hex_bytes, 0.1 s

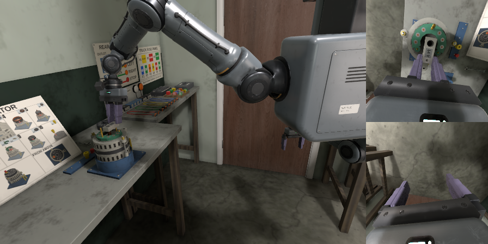R 615 643 1065, 0 100 0, -100 0 -6, 94. L -284 273 727, -8 98 -20, -93 0 36, 25. Base. Camera 1288, -3 38 92, 100 7 0

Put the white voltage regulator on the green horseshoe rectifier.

8008008008008008000007F280384A800800800FFF800800800
